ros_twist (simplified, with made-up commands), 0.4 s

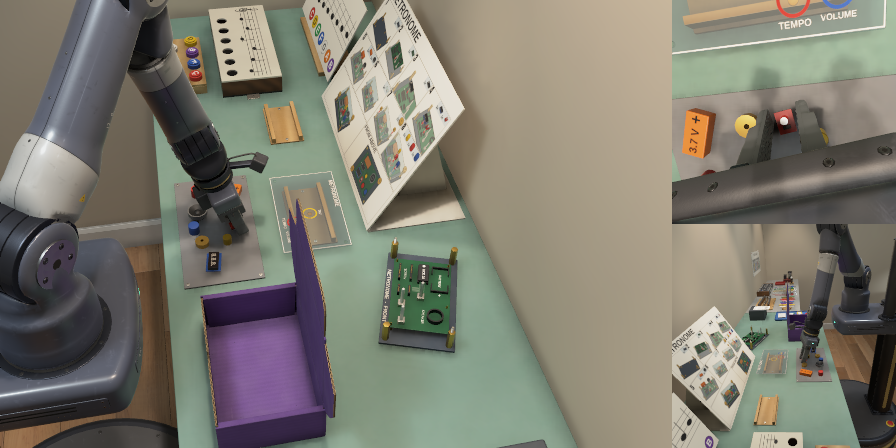R 351 294 21, 27 6 -96, 17 -99 -1, 27. Base. Camera 290 -728 1054, 16 68 -71, 98 -21 3

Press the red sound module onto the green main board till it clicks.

twist: {linear: {x: 0.000, y: 0.000, z: 0.000}, angular: {x: 0.00, y: 0.00, z: 0.00}}
gripper: {position: 0.000}
cmd_vel: {linear: {x: 0.000, y: 0.000}, angular: {z: 0.000}}
